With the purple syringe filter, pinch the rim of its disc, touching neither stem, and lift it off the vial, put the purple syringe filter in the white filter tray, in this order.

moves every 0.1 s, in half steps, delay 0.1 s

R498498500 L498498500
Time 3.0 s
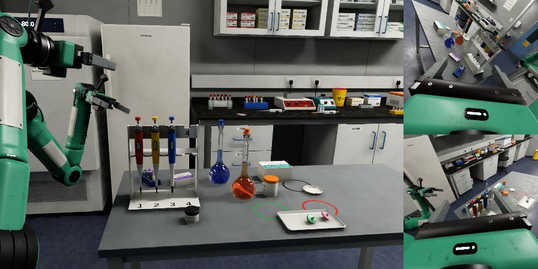C515 R435508437546523586588499452110e431565333 L416554544581523446453468417110e348631563

L503502495501500502500
L512508486506498508500
L525516473513498516500
L537526460517498523490
L542536455520496526500
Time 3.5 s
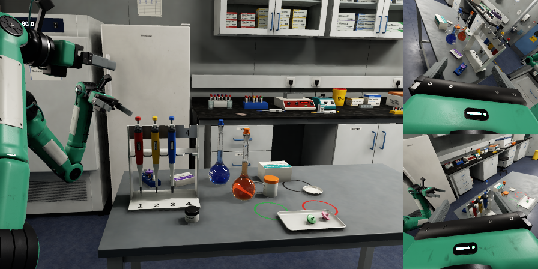C515 R435508437546523585588499452110e431565334 L422558539578536449458470414100e349626570

L545542453522494528487
L543544453522496528500
L540546456522496528487e545444544
L538548456522496528500e546432547
L537550458522496528487e547422549
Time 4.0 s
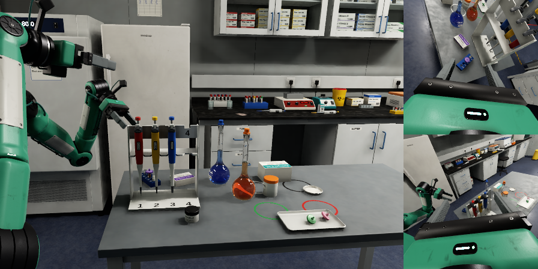C515 R435508437547523585588499452110e431565334 L436573525564568465470480407064e358610584

L534552461524496529500e557424537
L534554463524496529487e566432523
L533556465522496528500e570442507
L531560468522496528500e571454495
L525558475520496526500e562464491
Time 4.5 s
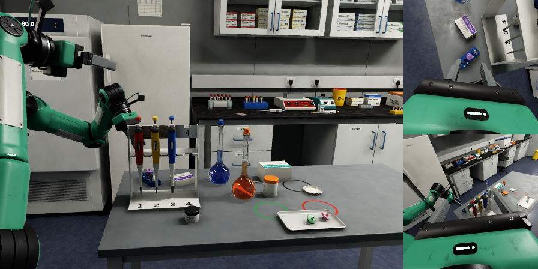C515 R435508437547523585588499452110e431565334 L444588517546587483478493403048e375593589

L518552484517496523500e548472489
R496498499 L513538491513498516500e533480492
L505524497508498510497e517486496
L500512500e506490500
hold
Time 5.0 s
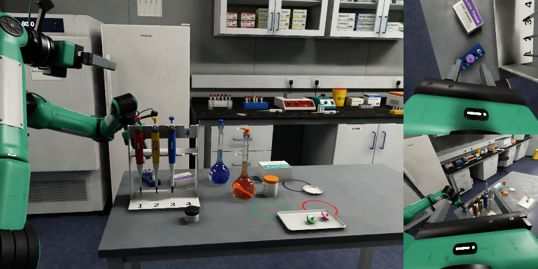C515 R435508437546523586588500452110e431565333 L448598515534594493481500402045e383587588

hold
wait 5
L498496500
hold
L498498500502500500500
hold
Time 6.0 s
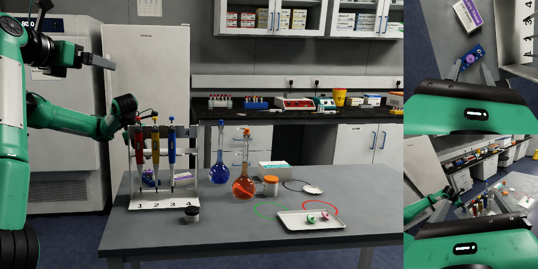C515 R435508437546523586588499452110e431565333 L448598516534594494481500402045e383587588

L499498498
L500508498
L506528500
L510538500
L511538499
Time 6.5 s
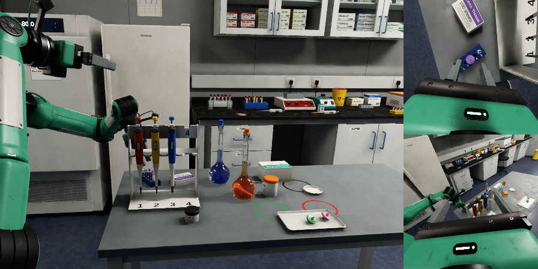C515 R435508437546523586588499452110e431565333 L449602515533594494481500402045e382589587

L507530498
L505520497
L502510499
L500504498
L500502500
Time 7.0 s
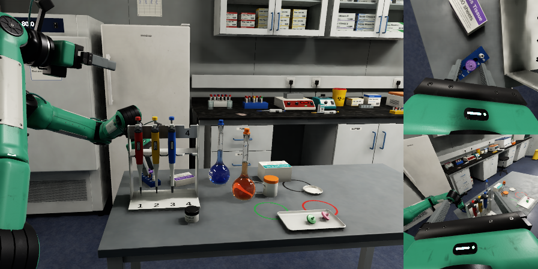C515 R435508437546523586588500452110e431565333 L451608515533594494481500402045e381591587

hold
L498498500
L498498500500500500479
hold
L498498500
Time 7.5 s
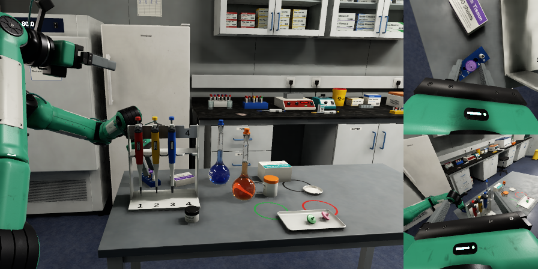C515 R435508437546523586588499452110e431565333 L451609515533594494481500402027e381591587

hold
hold
L498498500500500500496
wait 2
L498492500
L498484500
L498474500
L498464500
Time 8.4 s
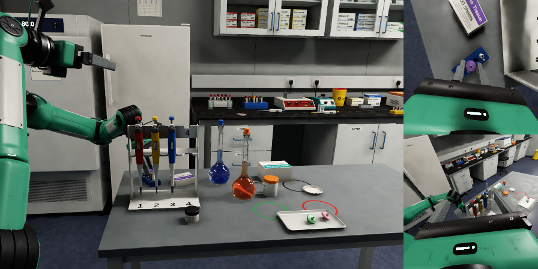C515 R435508437546523586588500452110e431565333 L451607515533594494481500402027e382590587

L500448498e523476500
L502434499e526448511
L506420501e529424516
L512408503e532416512
L517404504500496500500e533406506
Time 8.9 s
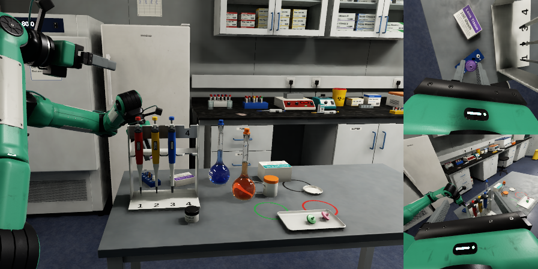C515 R435508437546523586588499452110e431565333 L452589515533594494481500402027e389574589

L521404505500488500500e530412503
L526404504500482498500e530414497
L532408506500480498500e527404492
Re500506500 L538410505500480498500e523402489
L542414504500480498500e523412481
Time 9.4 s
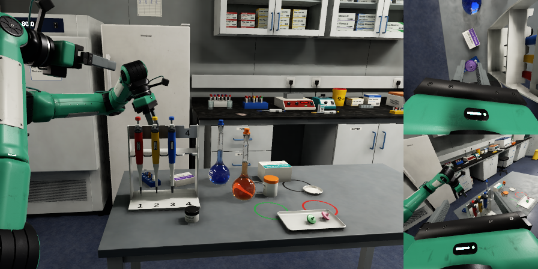C515 R435508437546523586588500452110e431565334 L460564517534594499496500400027e397548588

L548416506501478496500e525422475
L554420505501478496500e524420469
L561426503500480498500e528428462
L564430502500480498500e527432457
L568438501501480496500e531442452
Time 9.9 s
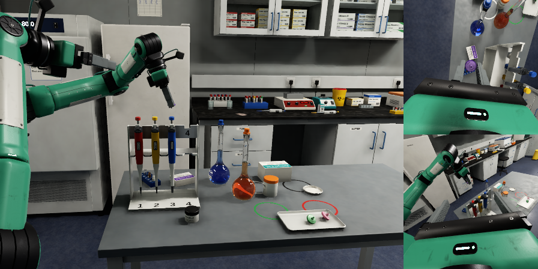C515 R435508437547523585588499452110e431565334 L476542519535594505516500401027e404527579

L566450498501482496500e535462449
L552468497501486496500
L533482498501492496500
L515492500500496498500
L502496500
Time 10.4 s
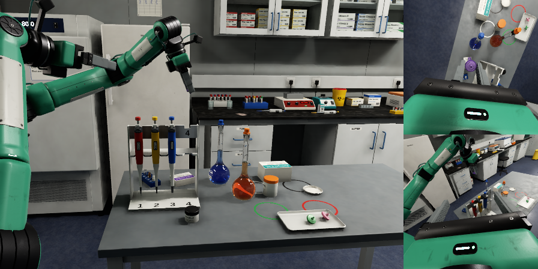C515 R435508437546523586588500452110e431565334 L490532519536593511529500404027e410520570

hold
hold
hold
B501496500
B502490500
B504483500
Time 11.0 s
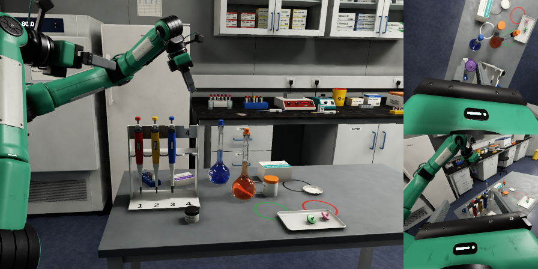C515 R435508436546523585588499452110e432565332 L490532518536593510529500404027e410520568

B506476500
L500498494 B508469500
B509463499
B510457499
B511452500
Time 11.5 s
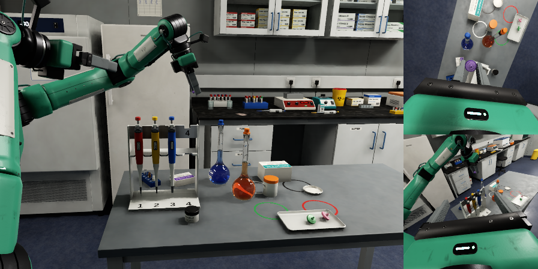C515 R442508417547523585588499452110e438565314 L497532499536593510529500404027e417520550

B512447500
B514443499
B515440499
B515436499
B515434500
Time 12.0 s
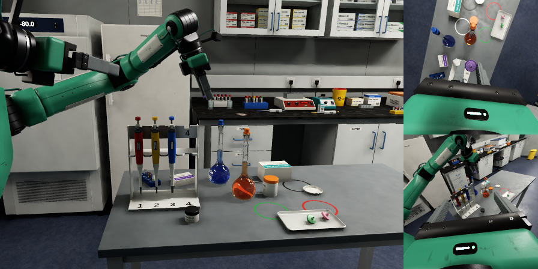C515 R451508389547523585588499452110e448565282 L506532471536593510528500404027e427520518

B516432499
B516431499
B516431499
B516432499
B516434500
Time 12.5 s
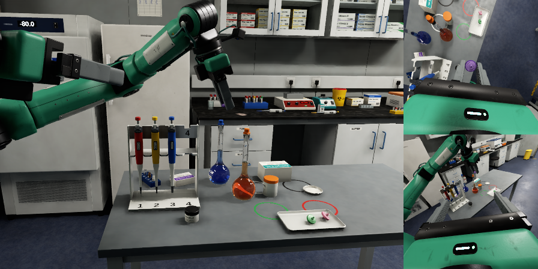C515 R463508351547523585588500452110e460565245 L519532433536593511528500404027e440520481

B516436500
B515439499
B513443499
B513446500
B512451500
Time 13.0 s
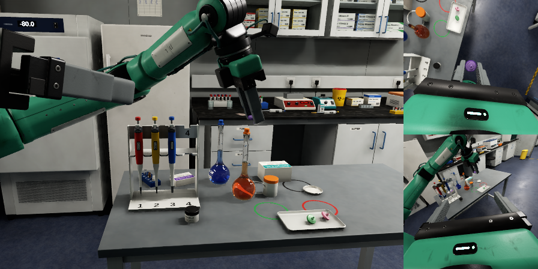C515 R474508318547523585588500452110e470565212 L530532399536593511528500404027e451520448

B510457499
B508463499
B507469500
B506475500
B505482500
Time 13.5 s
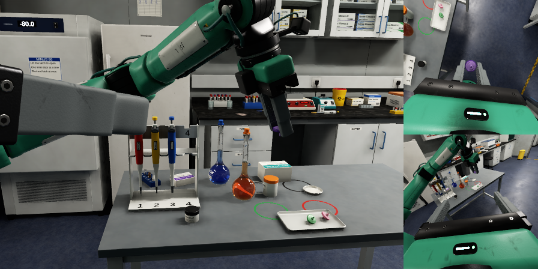C515 R481508297547523585588500452110e476565193 L536532378536593511528500404027e457520429

B503489500
hold
hold
hold
hold
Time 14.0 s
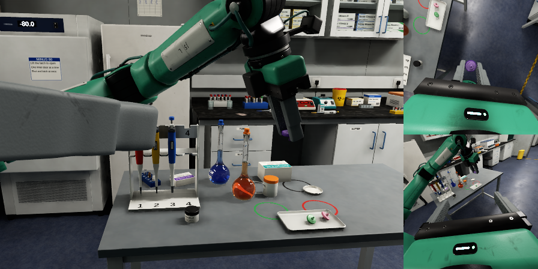C515 R482508293547523585587499452110e477565190 L538532375536593510528500404027e458520427

hold
L505504514
L510510533500498500500
L521520557500496500500
L529530573500496500500
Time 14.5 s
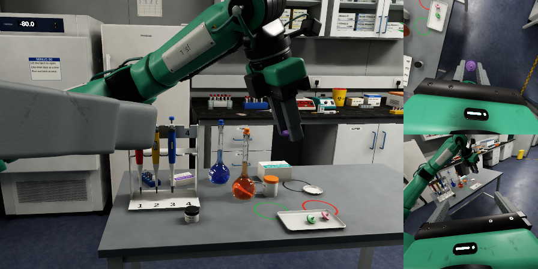C515 R482508293547523585587500452110e477565190 L540534380536593511529500404027e457522429

L531538580500496500500
L531544580500496500500
L530546578500494500500
L530550576
L529554573500496500500
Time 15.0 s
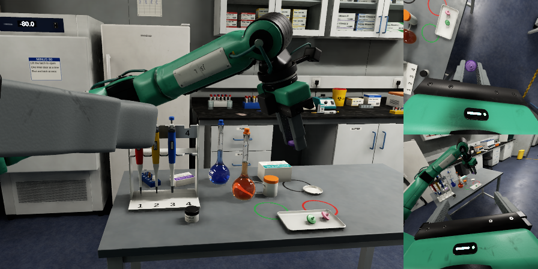C515 R482508293547523585587500452110e477565190 L549546402534593512533500406027e454530435

L527558573500494500500
L528560571
L527562566500496498500
L525564564500494498500
L526566562500494500500
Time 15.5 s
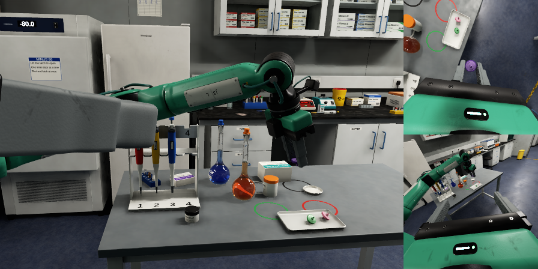C515 R482508293547523585587499452110e477565190 L557563422534593513537500407027e453538437

L524570560500496500500
L521574555500496500500
L520576552500494500500
L519578548
L516584543502496500500
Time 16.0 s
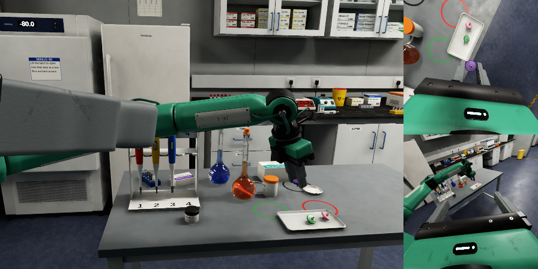C515 R482508294547523585587499452110e477565190 L564584438532594514542500409027e455547436

L514584536502494500500
L510574525
L506562518500496498500
L501542511
L499526504
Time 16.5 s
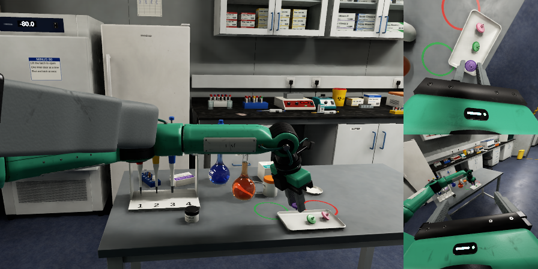C515 R482508294547523585587500452110e477565190 L567605447531594516545500411027e457555433

L498510500500500500500
hold
hold
hold
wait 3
L497496497
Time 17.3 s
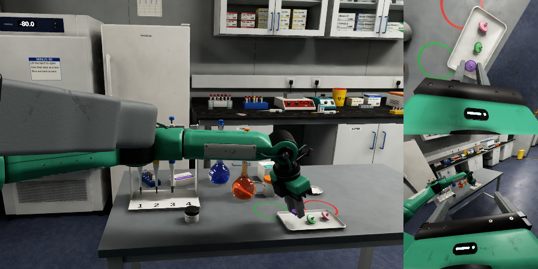C515 R482508293547523585587499452110e477565190 L568608447531594516545500411027e458556433

hold
hold
L498510501
L497522505
L497524505
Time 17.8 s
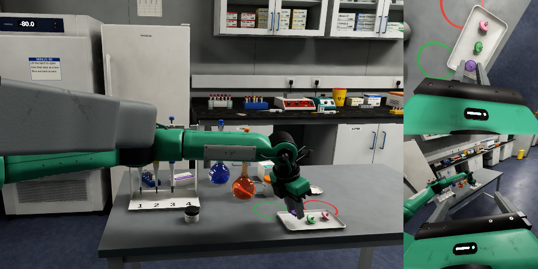C515 R482508293547523585587499452110e477565190 L567610447531594516545500411027e457557432

L497520503
L498514500
L499506498
hold
L496498499
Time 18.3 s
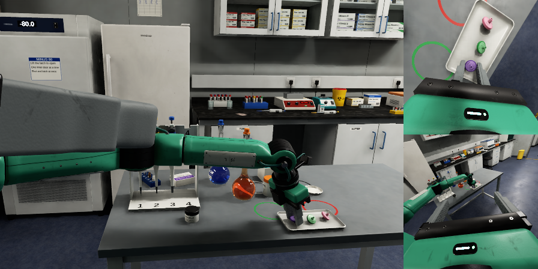C515 R482508293547523585587499452110e477565190 L568614448531594516545500411027e458558432

hold
hold
L498498500500500500515
hold
hold
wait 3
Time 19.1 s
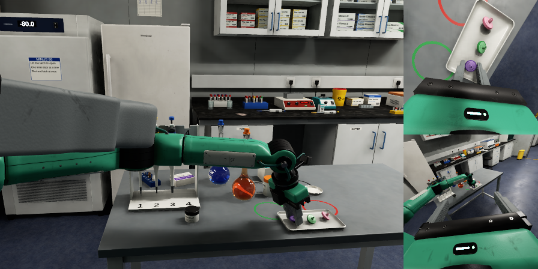C515 R482508293547523585587499452110e477565190 L567614448531594516545500411029e458558432

hold
hold
L496494499
L496484499
L497468497
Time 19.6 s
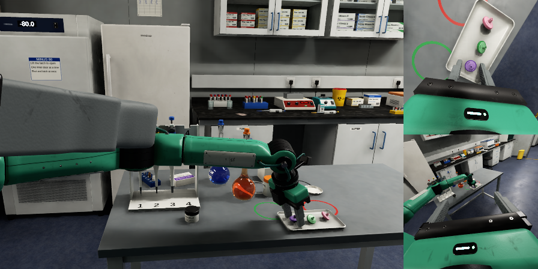C515 R482508294547523585587500452110e477565190 L567613448531594516545500411042e457558433

L495440497
L489416493
L482404491
L478406490
L482430491
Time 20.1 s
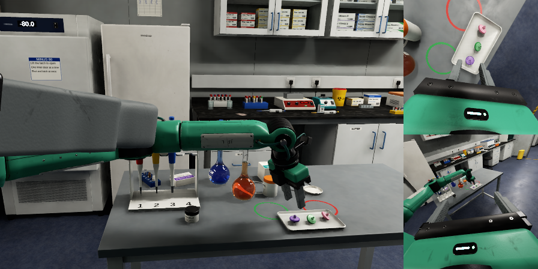C515 R482508294547523585587499452110e477565190 L564592446532593516545500411042e454549436

L487456493
L493480496
L497492497
hold
hold
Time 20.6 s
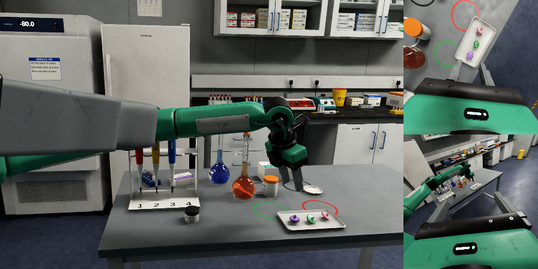C515 R482508294547523585587500452110e477565190 L563586446531594516545500411042e453547437

hold
hold
hold
hold
hold
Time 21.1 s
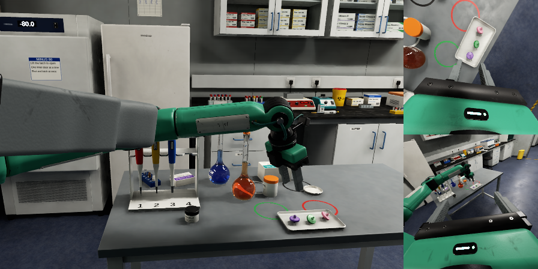C515 R482508294547523585587499452110e477565190 L563586446531594516545500411042e453547437

hold
hold
hold
hold
hold
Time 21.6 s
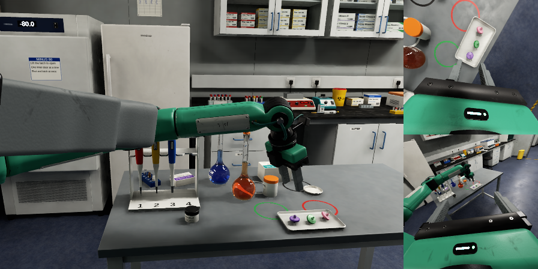C515 R482508294547523585587499452110e477565190 L563586446531594516545500411042e453547437

done
